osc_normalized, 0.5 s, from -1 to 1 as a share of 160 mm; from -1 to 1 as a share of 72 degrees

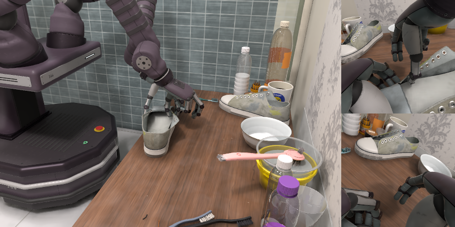R 646 -82 53, -5 17 -98, 97 23 -1, 68, tips 11 4 139, 23 87 141, 7 87 140, -8 32 70, -22 32 63. L 568 -68 34, 11 -49 -87, -97 -23 0, 96, tips 16 14 140, 21 -98 140, 4 -97 141, -13 -92 136, -28 -94 121. Camera 878 -966 521, -26 85 -46, 96 29 0

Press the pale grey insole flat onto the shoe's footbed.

[0.019, -0.007, -0.224, 0.000, 0.000, 0.000, -0.34, 0.018, -0.041, 0.000, 0.000, 0.000, 0.000, 0.000, 0.000, 0.000, 0.000, 0.000, 0.000, 0.000, 0.000, 0.000, -0.003, -0.005, 0.005, 0.000, 0.000, 0.000, -0.42, 0.000, 0.000, 0.000, 0.000, 0.000, 0.000, 0.000, 0.000, 0.000, 0.000, 0.000, 0.000, 0.000, 0.000, 0.000]
